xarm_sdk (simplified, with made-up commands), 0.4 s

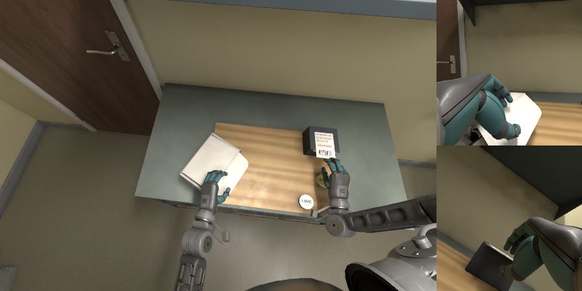R 250 -493 88, 75 -37 -55, 49 -26 83, 29, tips 15 25 125, 23 69 126, 7 69 125, -10 40 66. L 325 -91 122, 30 -68 -67, -89 6 -45, 43, tips 15 -17 124, 21 -76 125, 4 -75 126, -11 -83 121. Base. Camera 213 -20 816, 34 -13 -93, -36 -93 0
right.set_servo_cartesian([249.7, -492.8, 88.4, 123.7, -0.5, 63.3])
right.set_gripper_position(258)
right.move_thumb(15.0, 24.7, 124.7)
right.move_index(23.4, 68.7, 125.6)
right.move_middle(6.7, 69.1, 125.4)
right.move_ring(-9.9, 39.9, 65.5)
left.set_servo_cartesian([324.5, -90.8, 122.0, -146.1, -36.1, -115.2])
left.set_gripper_position(385)
left.move_thumb(14.7, -17.3, 124.2)
left.move_index(21.5, -76.3, 125.3)
left.move_middle(4.5, -75.1, 125.5)
left.move_ring(-10.9, -82.7, 121.4)
base.move(0.0, 0.0, 0.0)

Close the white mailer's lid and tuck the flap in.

right.set_servo_cartesian([252.4, -488.4, 91.1, 123.7, -1.5, 63.8])
right.set_gripper_position(259)
right.move_thumb(14.6, 24.8, 124.9)
right.move_index(23.6, 69.5, 125.0)
right.move_middle(5.9, 69.8, 124.7)
right.move_ring(-9.9, 39.9, 65.7)
left.set_servo_cartesian([319.8, -95.2, 109.9, -149.7, -37.4, -114.2])
left.set_gripper_position(331)
left.move_thumb(14.7, -21.3, 124.2)
left.move_index(21.4, -71.3, 125.3)
left.move_middle(3.2, -70.2, 125.2)
left.move_ring(-12.9, -77.4, 121.7)
base.move(0.0, 0.1, 0.0)
